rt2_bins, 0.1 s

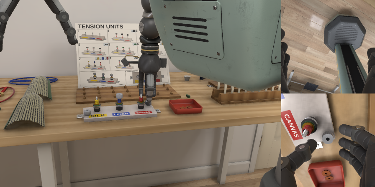R 477 -141 52, -1 1 -100, 85 -53 -1, 34, tips 0 -27 145, 23 25 146, 0 25 146, -23 25 147. L 360 245 282, 0 0 -100, 0 -100 0, 126, tips 0 76 145, 23 -74 147, 0 -74 147, -23 -74 147. Base. Camera -178 380 356, 76 -56 -34, -59 -81 2

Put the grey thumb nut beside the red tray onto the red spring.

0 128 128 124 128 128 128 184 128 128 128 128 128 128 128 128 128 128 128 128 128 128 128 128 128 128 0 128 128 128 128 128 128 128 128 128 128 128 128 128 128 128
